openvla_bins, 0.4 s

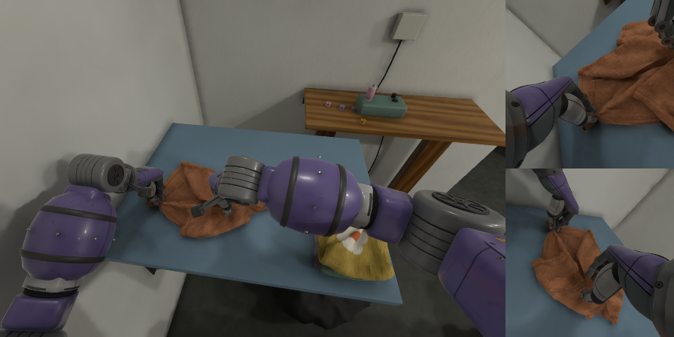R -74 94 566, 1 70 72, -43 -64 63, 29, tips 15 25 124, 21 69 125, 4 69 125, -13 69 122. L -264 86 621, -5 74 67, -17 66 -73, 0, tips 15 -39 125, 21 -52 126, 4 -49 126, -12 -47 122. Base. Head 8 48. Camera 544, 0 -67 -74

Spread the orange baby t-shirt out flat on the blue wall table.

127 127 130 128 128 128 78 128 128 128 128 128 128 128 128 128 128 128 128 128 128 128 128 128 128 0 128 128 128 128 128 128 128 128 128 128 128 128 128 128 128 128 128
